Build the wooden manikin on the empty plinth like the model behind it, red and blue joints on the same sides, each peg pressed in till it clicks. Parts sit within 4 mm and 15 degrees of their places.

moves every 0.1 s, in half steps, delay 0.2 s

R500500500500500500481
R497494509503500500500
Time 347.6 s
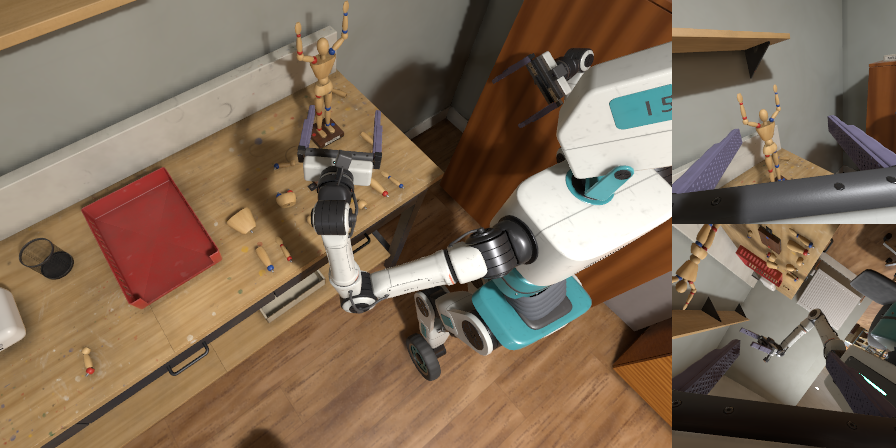C562 R621693444417507444553541426128e698749443 L510657399510507599599499490128e519725322

R493482521507502501461
R487478540524506504500
R482478563548510507460
R481482573568510510460
R481490573577510509462
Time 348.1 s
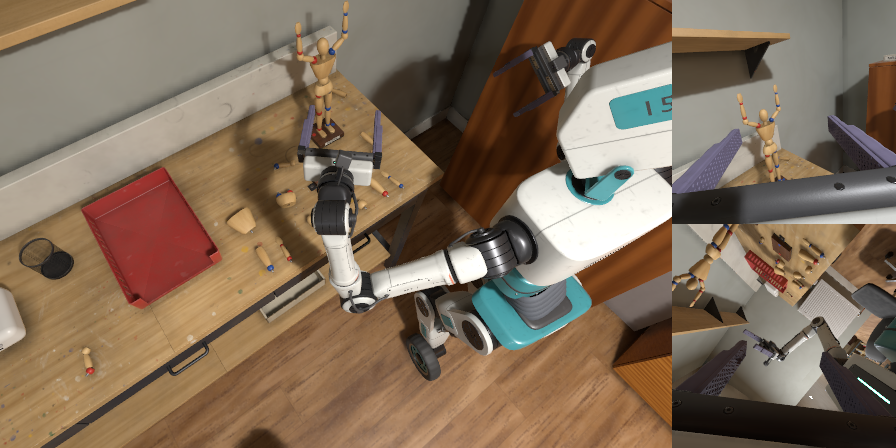C562 R619689452415515450549557434088e696741450 L510657399510507599599499490128e519725322

R482496568581508505500e514438535
R486502564582504501500e523440531
R489506561583498496500
R490510557583494494500
R491512553583492491500
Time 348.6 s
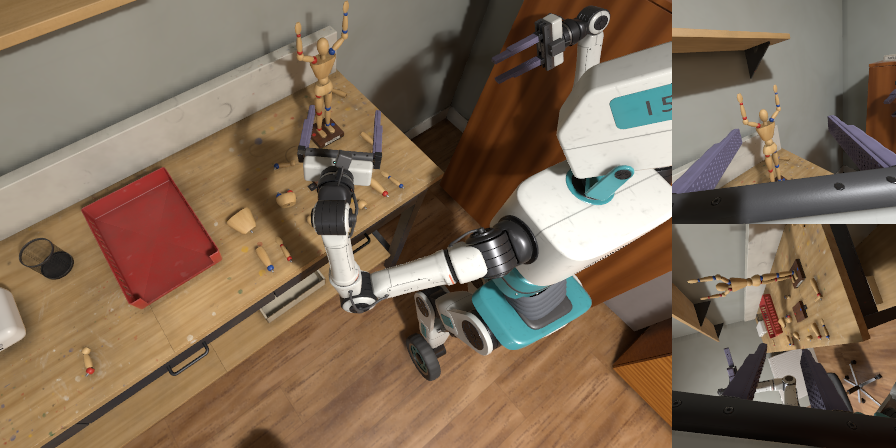C562 R615688471413542475546589492050e699724459 L510657399510507599599499490128e519725322

R496514548583488485500
R497518544581484478500
R497520541580482474500
R498522540577478471500e514464508
R501526537574474466500e523456508
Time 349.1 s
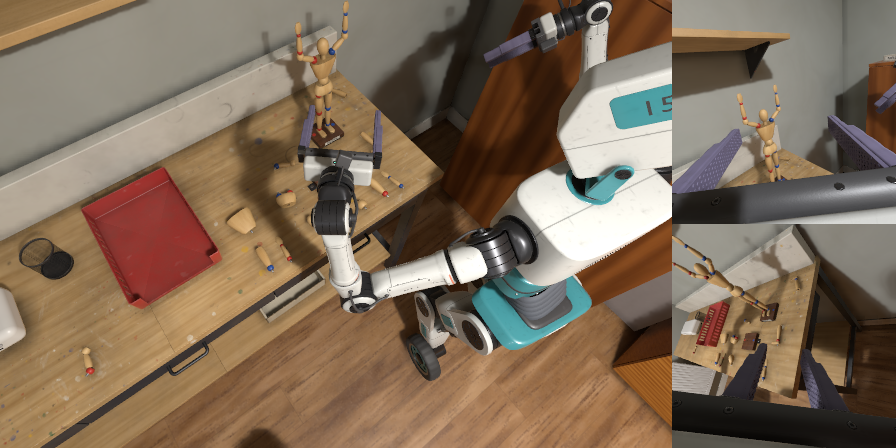C562 R613693484424564506554559560050e700713463 L510657399510507599599499490128e519725322

R505530532571472460500e516458507
R506530528567472456500
R506534525562470452500
R508536524558468448500
R512540520554468443500
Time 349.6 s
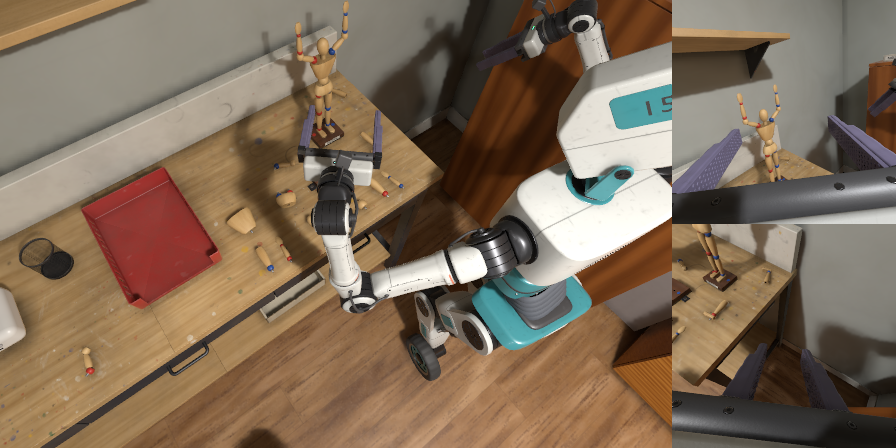C562 R614701493447577536541486590050e702703464 L510657399510507599599499490128e519725322

R513542515551468441500
R514546511545468438500e497460503
R517552505541468434500e496456502
R521554501534472435500e487456499
R520558497525474439500e483454498
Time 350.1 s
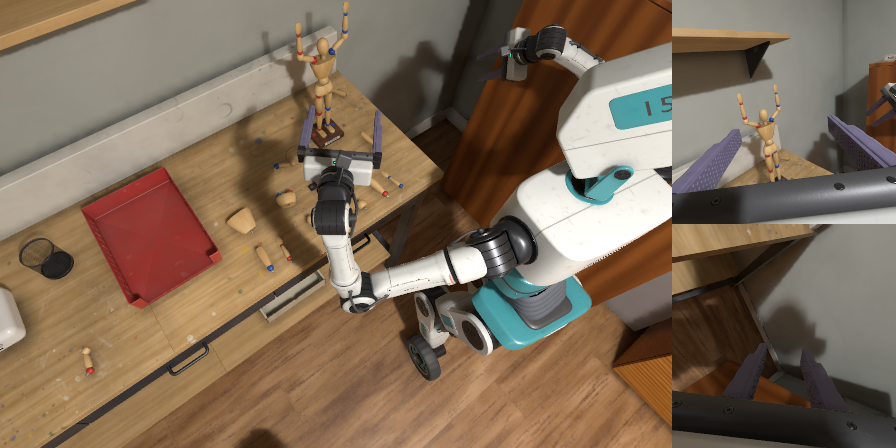C562 R618713497478576561489436576050e700694465 L510657399510507599599499490128e519725322

R520556494518480449500e486464498
R518550490512486462500e487482499
R515542490506492476500e493488499
R510530493e501488499
R506516494
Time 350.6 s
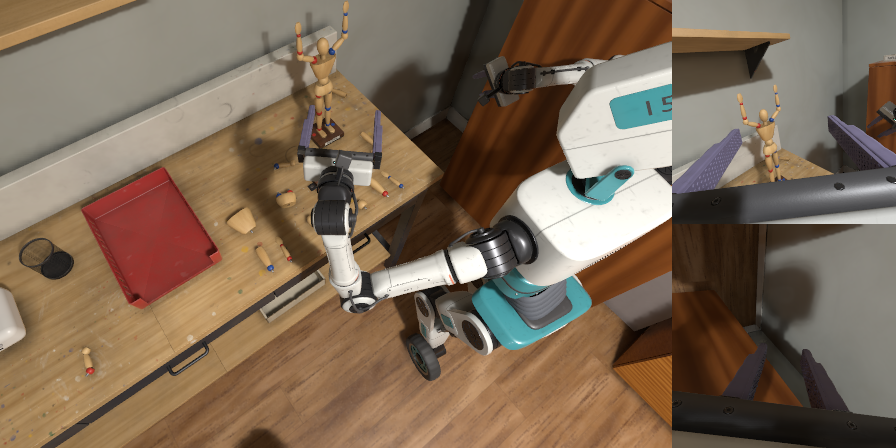C562 R623727495499570571449438560050e697686464 L510657399510507599599499490128e519725322

hold
hold
hold
B500500503
B500500509
B500500518
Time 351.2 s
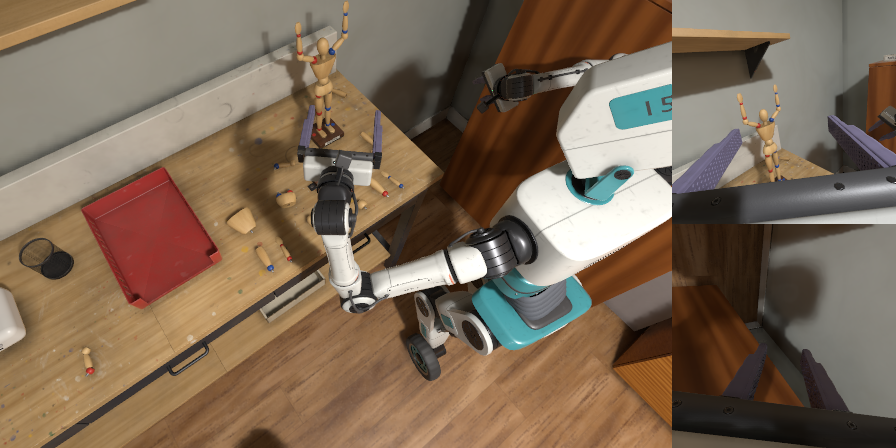C562 R623729494498571571449438560050e697686464 L509657399510507599600499490128e519725322

B500500528
R497500500 L499500499 B500500537
L500500497 B500500544
L500500497 B500500551
R499500499500498500500 B500500559
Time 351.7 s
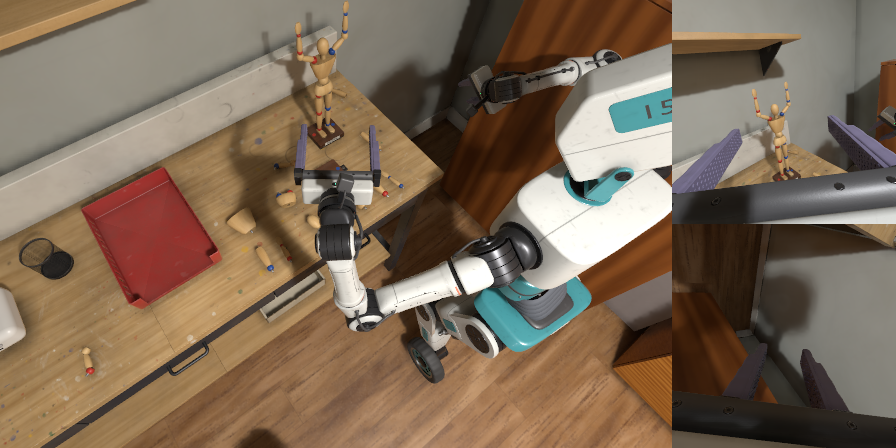C562 R607729490490571570442439554050e683686469 L505657382498507600600499502128e523725307

L499500499 B500500565
B500500570
B500500574
B500500577
L501500499 B500500579
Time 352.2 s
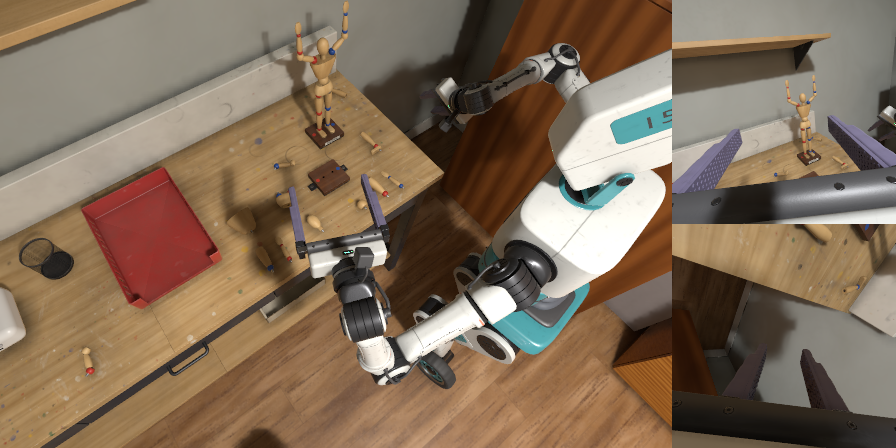C562 R572729475473571565430439537050e652686474 L501657345473507596596499527128e538725276

B500500580
B500500580
B500500578
B500500576
B500500573
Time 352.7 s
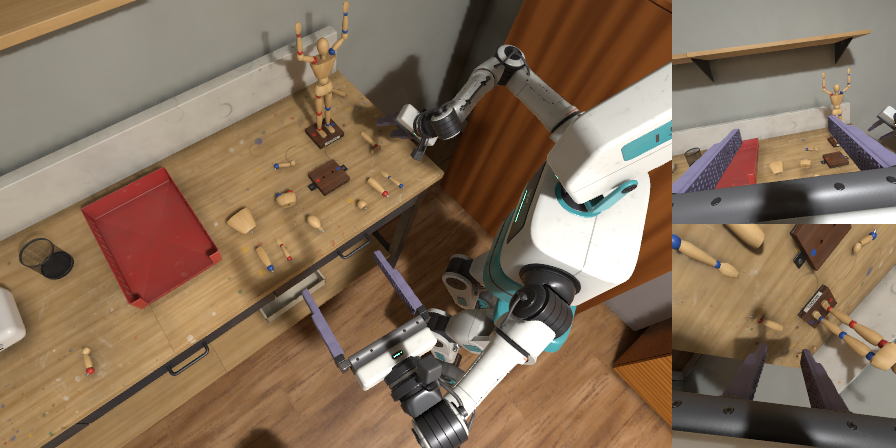C562 R538729446454571554422439515050e614686469 L510657300445507584584499555128e565725246

B500500569
R500500500500500500500 L499500501 B500500564
B500500558
B500500551
R501500501 B500500543
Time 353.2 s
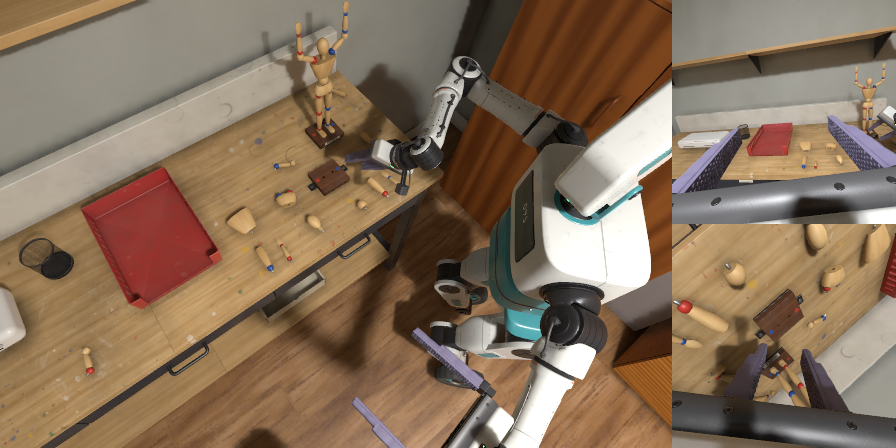C562 R517729414442571541421439494050e585686456 L527657266426507567567499574128e594725228

B500500535
L499500501 B500500526
B500500517
R500500503 L497500503 B500500508
B505500502
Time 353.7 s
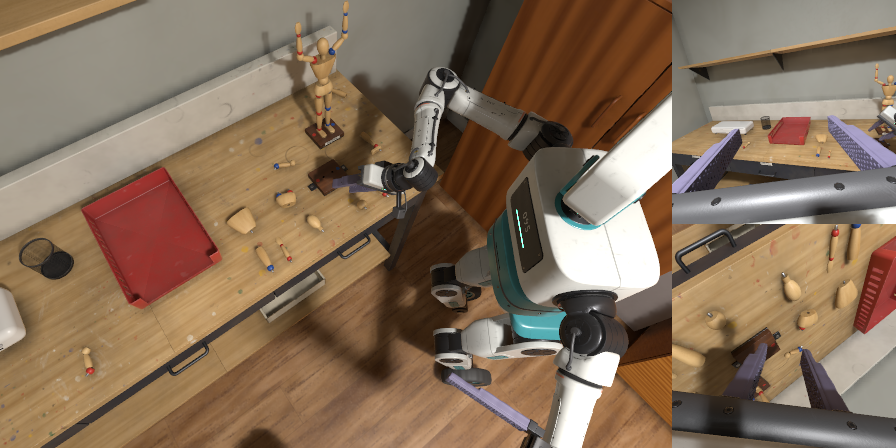C562 R510729398438571533422439485050e572686448 L538657252418507557557499582128e609725222

B517500500
B532500500
B545500500
B554500500
B557500500
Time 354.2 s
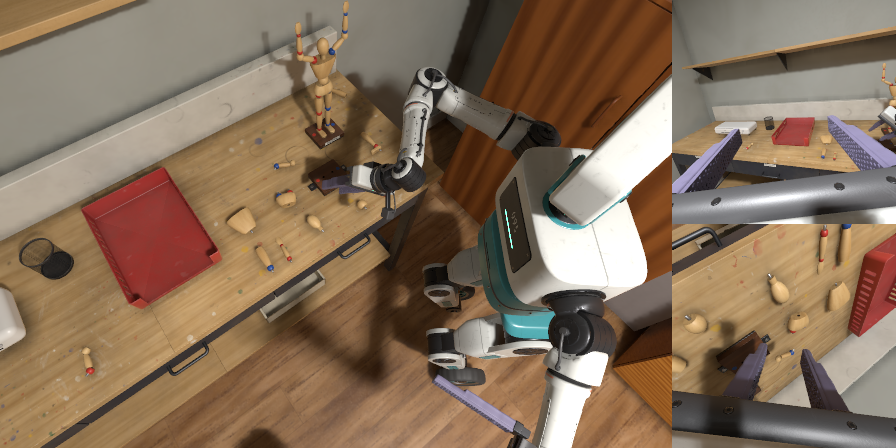C562 R498729398437571533423439484050e560686449 L526657252418507557557499582128e598725223

B556500500
B550500500
B540500500
B527500500
B512500499
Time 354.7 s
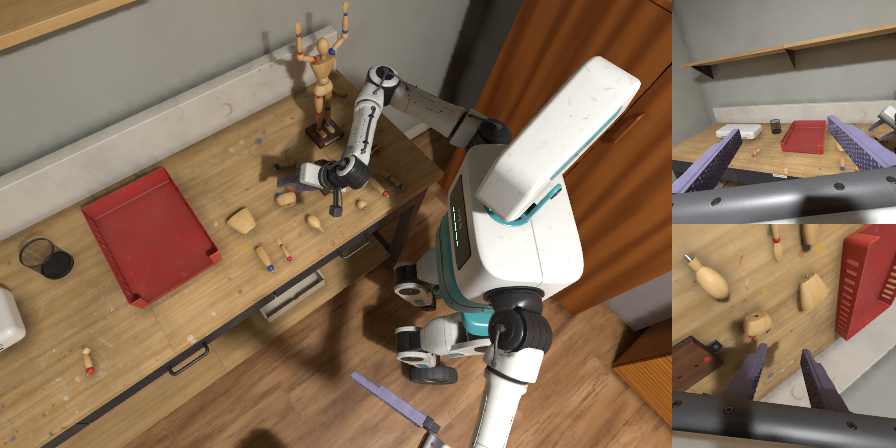C562 R469730400438571533422439484050e531686450 L496657254418507557557499582128e569725224

B502500493
B498500479
R501500501 L500500503 B499500462
R499502504 B500500448
R500502506500502500500 L497500503 B501500439
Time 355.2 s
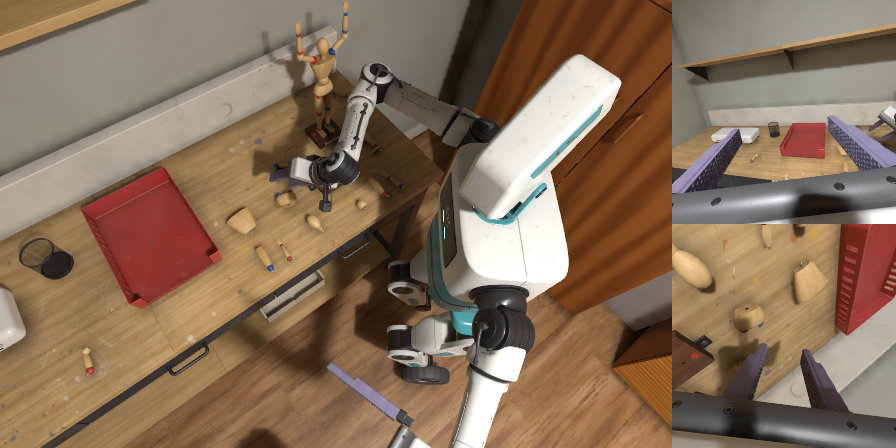C562 R470729408439571537422439489050e535686455 L488657261422507562562499578128e558725227

B501500434
B500500435
L499500501 B500500442
B500500453
L501500499 B500500467
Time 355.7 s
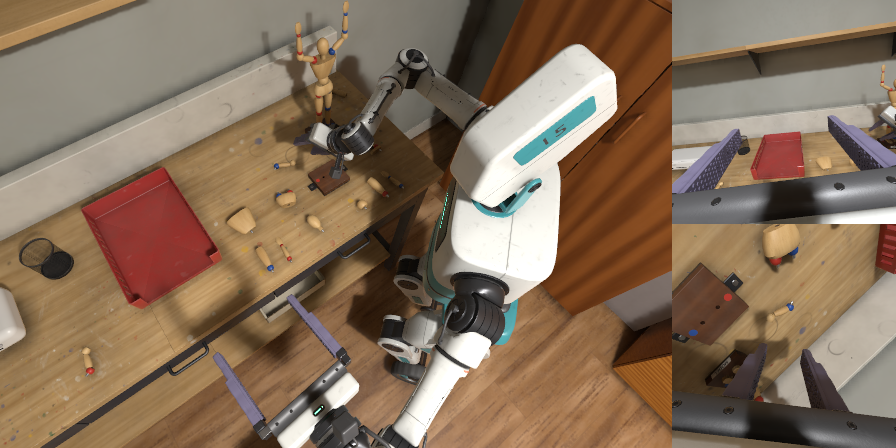C562 R487729439450571550422439509050e561686469 L470657292439507579579499562128e530725242

R499500499 B500500483
R498500496 L501500496
hold
L500500497
hold
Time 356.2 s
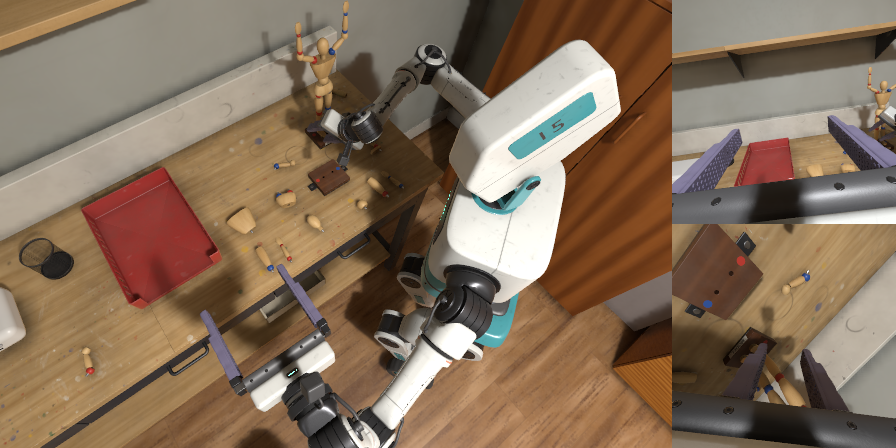C562 R492729446453571553422439513050e568686471 L466657300444507582582499557128e523725247

hold
hold
R516492498500498497500e510484507
R535486498498496493497e522468512
R566486497497488483500e543456524
R593494498494478469500e562458534
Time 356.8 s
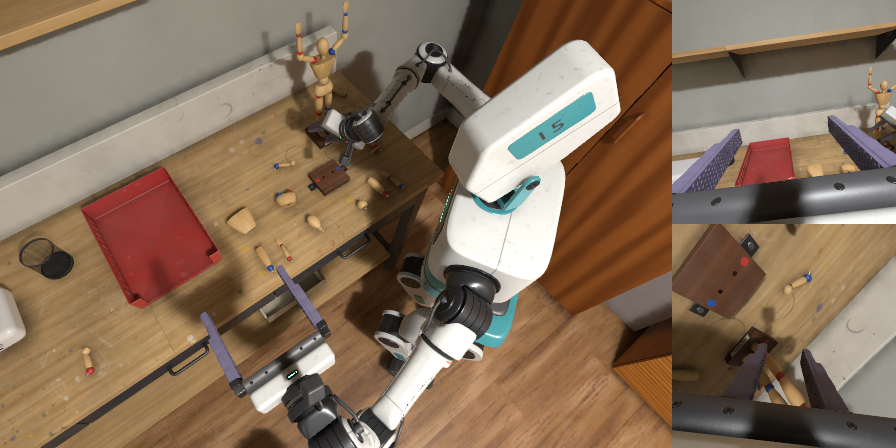C562 R496728446454572552421440512050e570682472 L466657300444507582582499557128e523725247

R603502504489470459500e575476541
R602510509486464454500e577494540
R595516516485458452500
R585518520480454454500
R571526529476450455500
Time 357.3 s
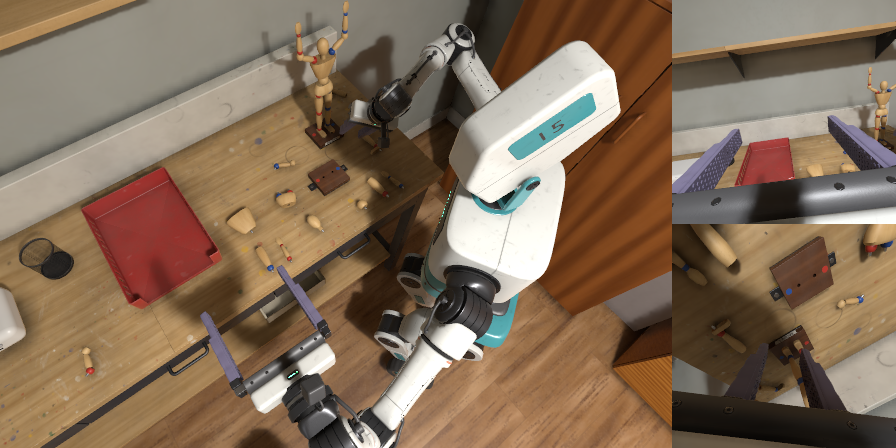C562 R522729448471590533404473490047e590678482 L466657300444507582582499557128e523725247

R560530538473448455500
R541536547471446461500
R524542553469446465500
R507552554472456474500
R491556550478468482500
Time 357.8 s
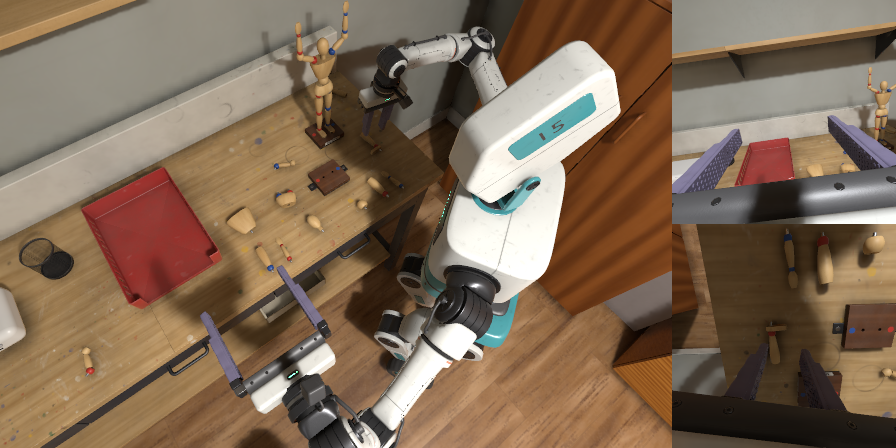C562 R537738458500600499416500447047e604686488 L466657300444507582582499557128e523725247

R491548533490482490500
R493534516499492499500
R497516506
hold
hold
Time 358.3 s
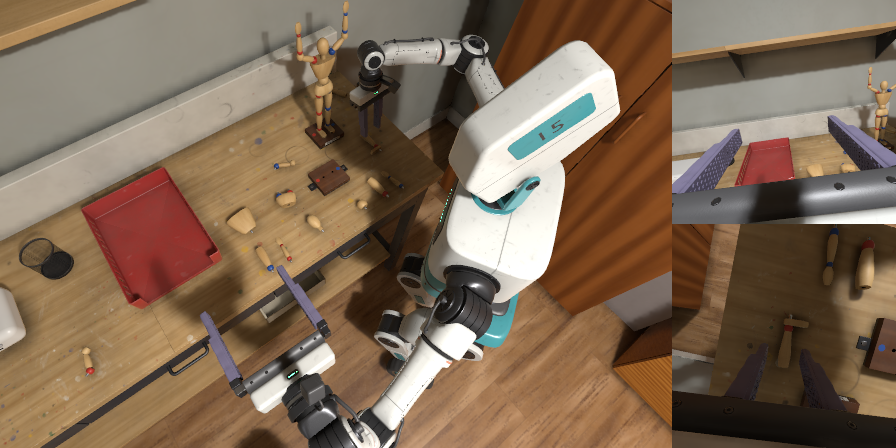C562 R535749466509599489425500434047e602691488 L466657300444507582582499557128e523725247

hold
hold
R499520499
R498540496e500504500
R500548497e504508501
R501540499500500500460
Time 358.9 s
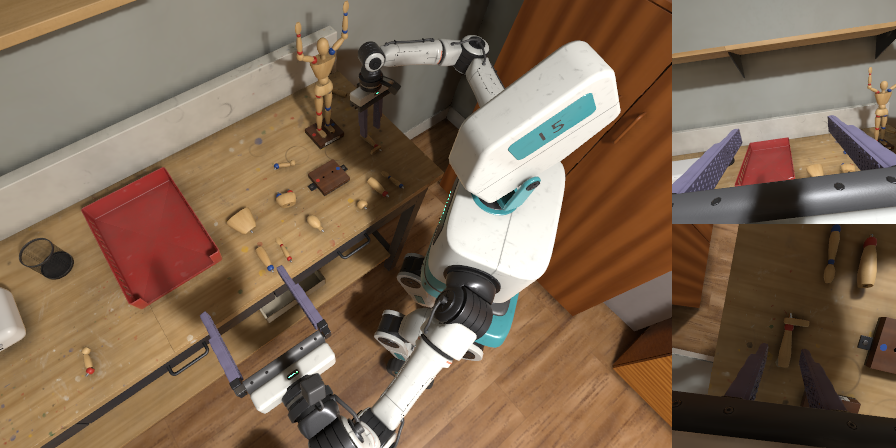C562 R535751466509599490425500434047e602692488 L466657300444507582582499557128e523725247

R501528499500500500460
R500516497500500500460
R501508499
hold
R500500500500500500467
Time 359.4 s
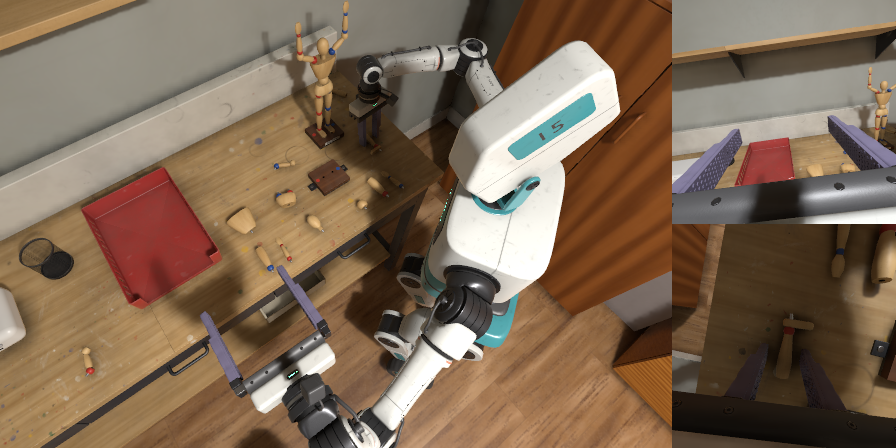C562 R535760465509599490425500434044e603694488 L466657300444507582582499557128e523725247

hold
hold
hold
R503480497
R504460490500504500500
R511442471499522504500
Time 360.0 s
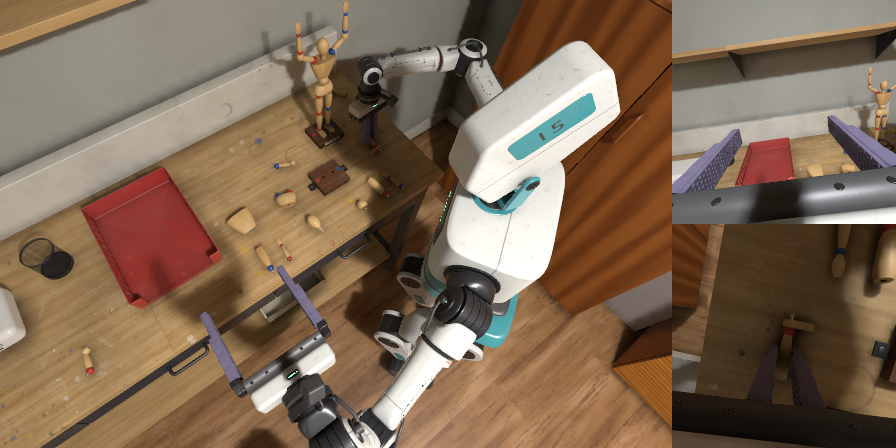C562 R536759465509599490425500434019e603694488 L466657300444507582582499557128e523725247

R514434456494542506500
R514442453492564506500
R507458457486582506500
R502470460482590505500e548492504
R499474463479590502500
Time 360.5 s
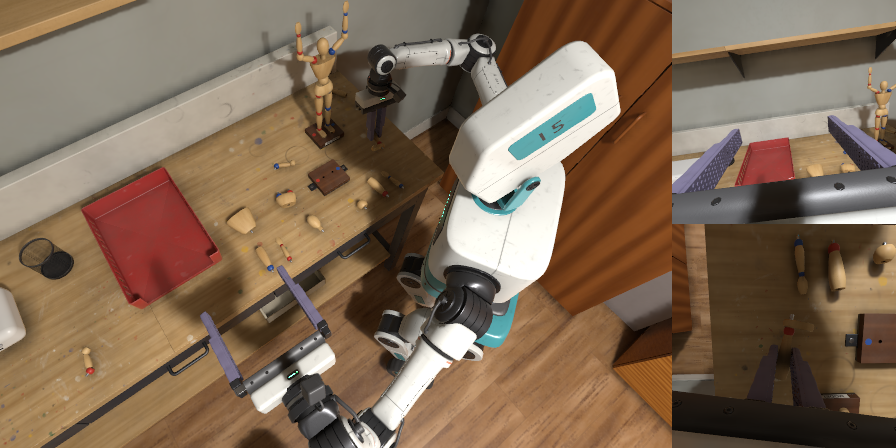C562 R538744456499599485406494467019e611690489 L466657300444507582582499557128e523725247

R496478466475590501500
R494480469470588499500
R492482470467586497500
R489484473463586495500
R488486475460584493500
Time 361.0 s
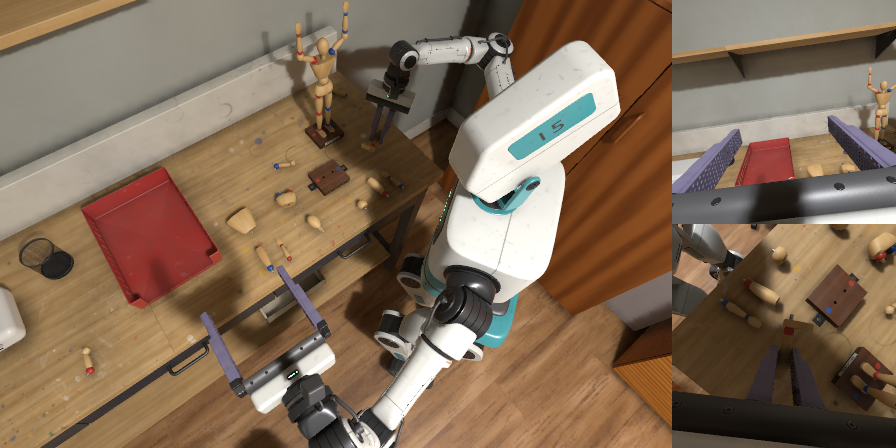C562 R537738446478593472414495551019e622691489 L466657300444507582582499557128e523725247

R485486475456582491500
R484486474453580488500
R484488476449578487500
R482488478446576484500
R480488478443572484500
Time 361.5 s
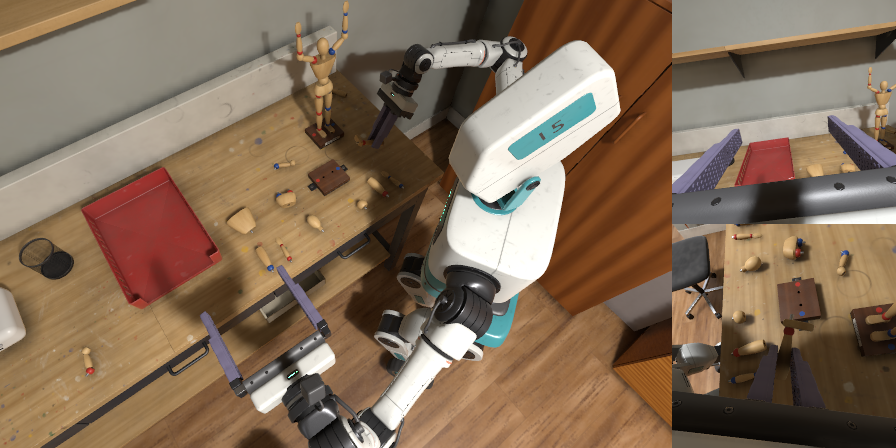C562 R533734439458582461475531592019e633693488 L466657300444507582582499557128e523725247

R477490478440568485500
R475492479437566482500
R475492479434562479500
R473492482432560479500
R470494482429556476500
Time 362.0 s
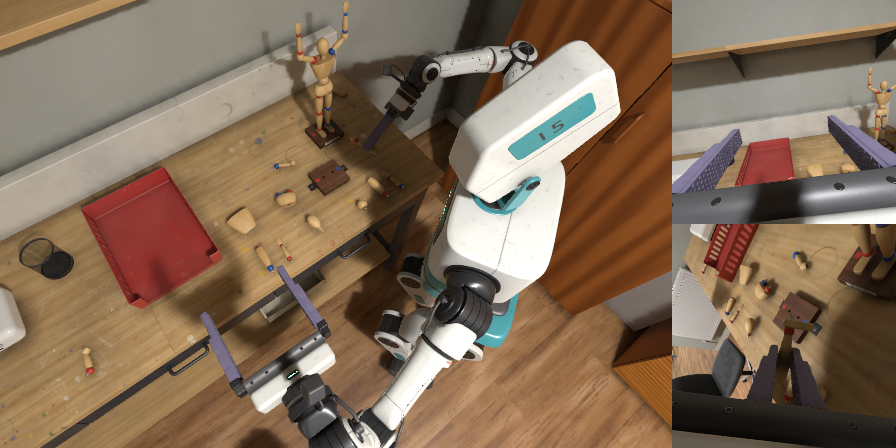C562 R527731433441565452537574555019e639695487 L466657300444507582582499557128e523725247

R470496482426552476500
R467496482426548476500
R464496483423544477500
R460498484422540475500e478502506 Le499500501
R456502486420536474500
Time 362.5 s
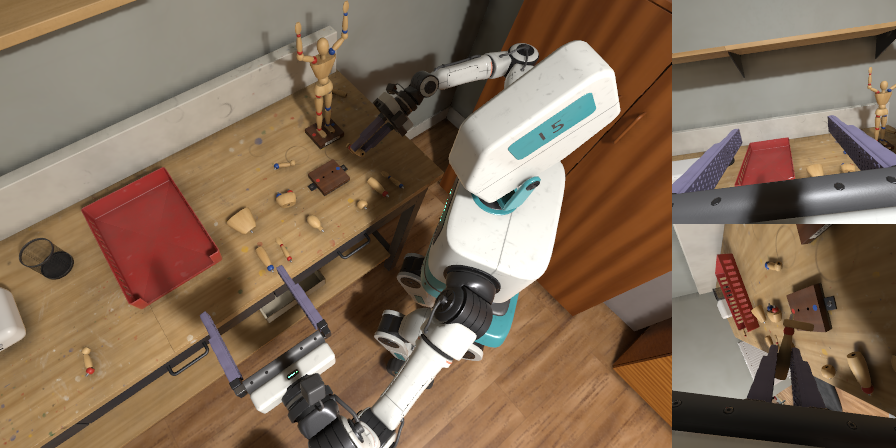C562 R519730428428544447564573474019e638696487 L466657300444507582582499557128e523725247

R450502486422532475500
R447510489423526477500
R440520490437520482500
R436530492456514486500
R453530494477506492500e462558494
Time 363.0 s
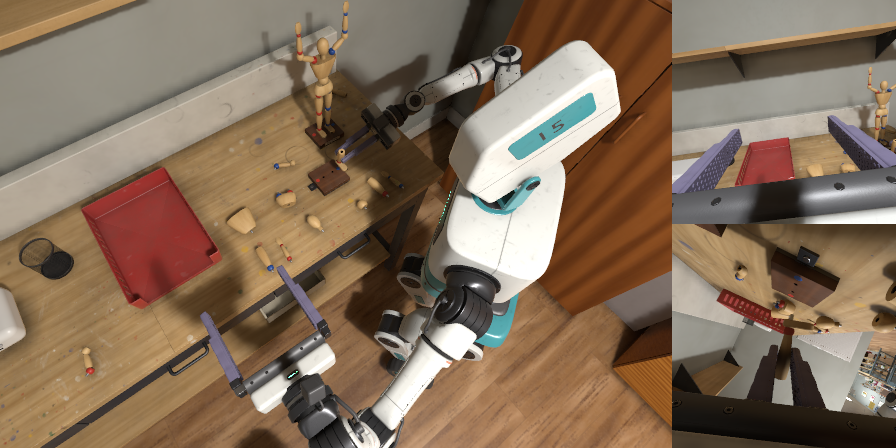C562 R505731425419522445558515420019e627704489 L466657300444507582582499557128e523725247

R477528498493502499500e483546492
R493518499
R499506499
hold
hold
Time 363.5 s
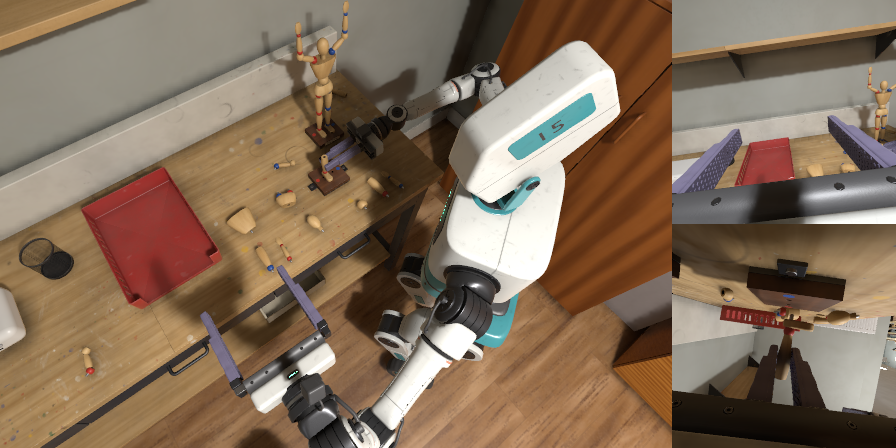C562 R496738423418517446555500416019e621713487 L466657300444507582582499557128e523725247

R497510503504498501500
R493518504507496504500
R493516502
R497510500
R501508499501500501500e504512496
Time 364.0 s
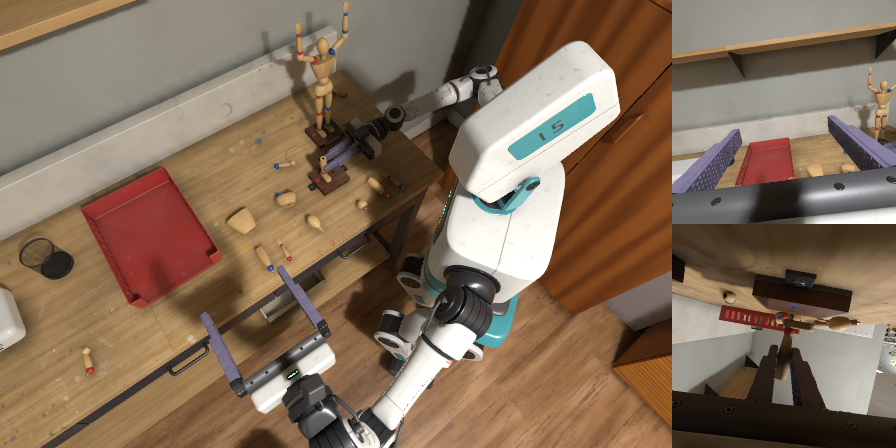C562 R495741424418518445556504417019e620716487 L466657300444507582582499557128e523725247

R501510499e503516494
Re503510497
hold
hold
R501504501
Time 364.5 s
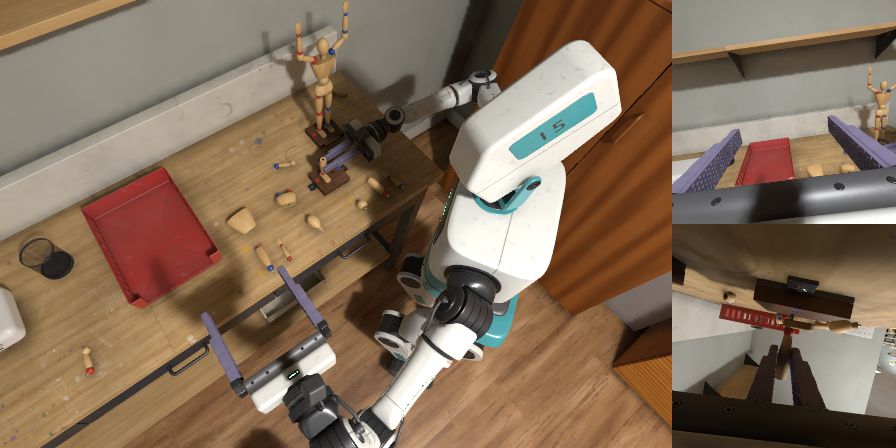C562 R495741424418517445556505417019e621718486 L467657300444507582582499557128e523725247

R501498501
R503496500
R503496500500498500500e504506498
R501500501e501512496
R500504500e500508497
R500506500e500506497
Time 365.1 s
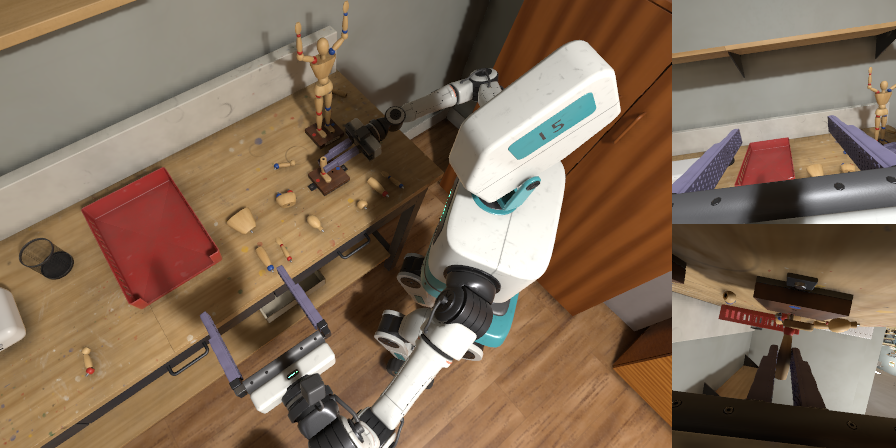C562 R496741424419518445557505418019e621718486 L466657300444507582582499557128e523725247

R500510500e500508497
Re500508497
R500502500
hold
hold
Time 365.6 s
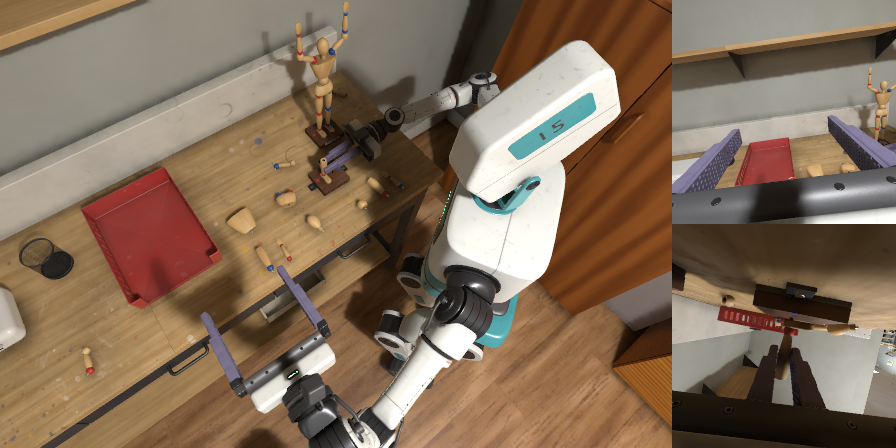C562 R496742424419517445557505418019e621720485 L466657300444507582582499557128e523725247

R500512500
R500522500
R500528500
R501536501
hold
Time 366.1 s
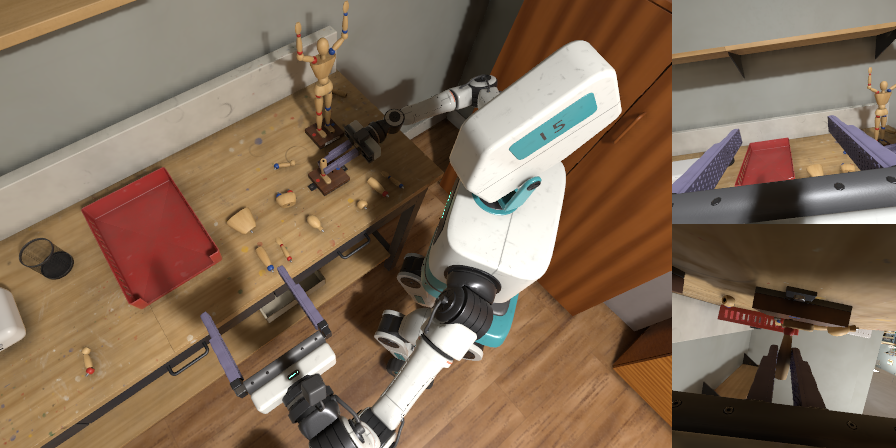C562 R496743424418515445557506418019e622723484 L467657300444507582582499557128e523725247

hold
R503518500
R503506500
R501498499
R501492499
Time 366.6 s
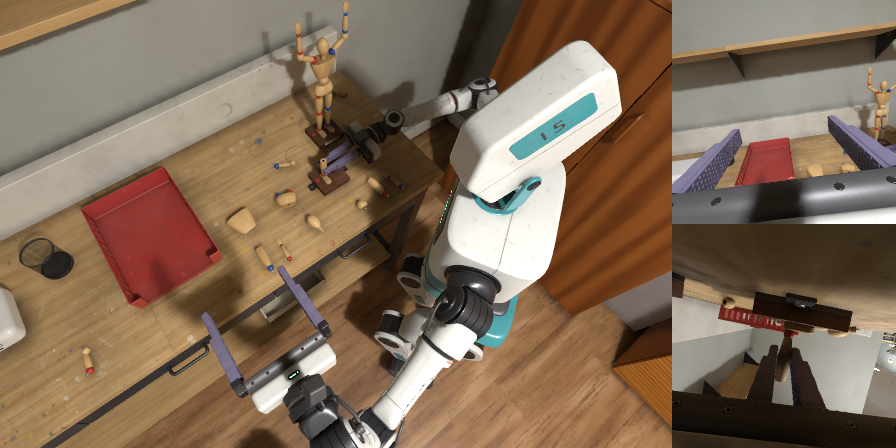C562 R496744424418516445557505418019e622723484 L466657300444507582582499557128e523725247

hold
R501490499
hold
hold
R501488499
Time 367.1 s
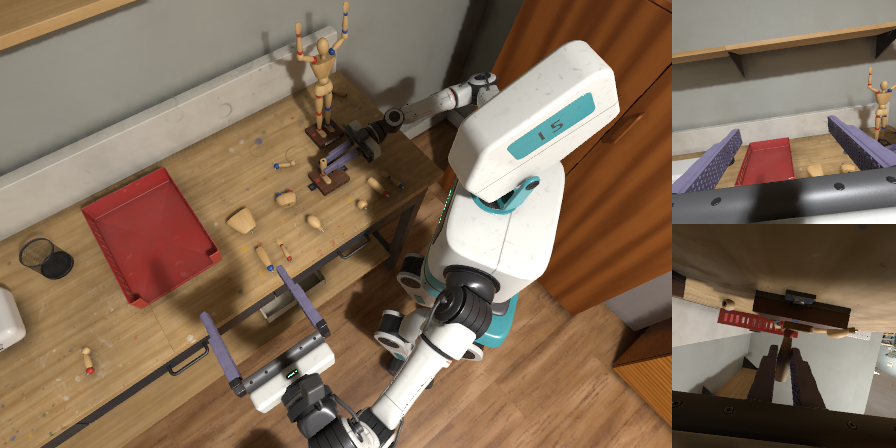C562 R496744424419518445557505418019e621720485 L466657300444507582582499557128e523725247

hold
R501486499
hold
hold
R501492499500500503516
R501496499
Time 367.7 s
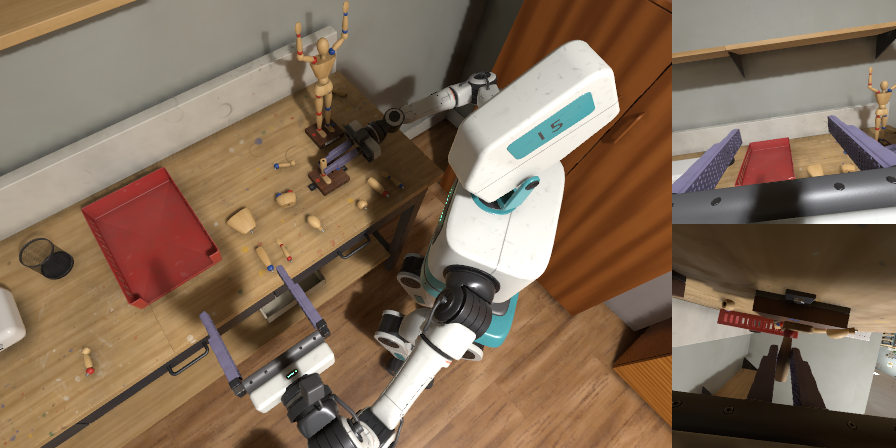C562 R496744424419519445557505418019e621720486 L466657300444507582582499557128e523725247

hold
hold
R501496499499500501500
hold
hold
hold
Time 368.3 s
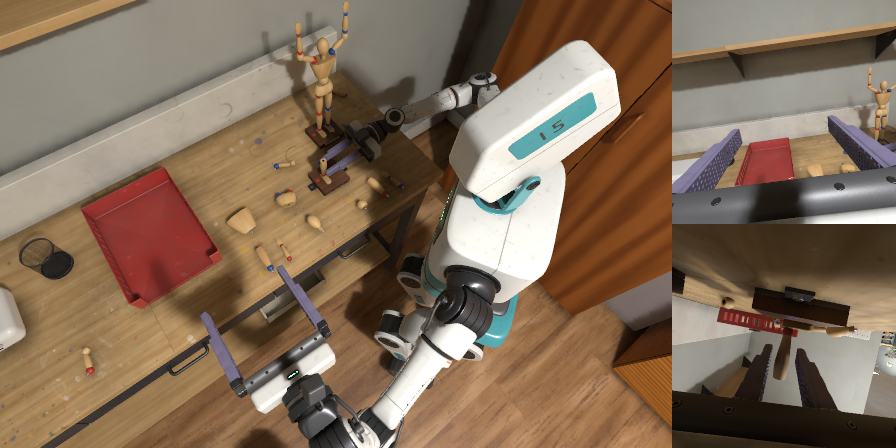C562 R496743424419518444557505418035e621720485 L466657300444507582582499557128e523725247

R509482505503500503500 L507492513503506500481
R516462512511498505500 L518484528506514497461
R523452516534494516500 L535470547511526494500
R523454516559490528500 L548456562518536490460
R520458514574484535500 L555446566522542485478
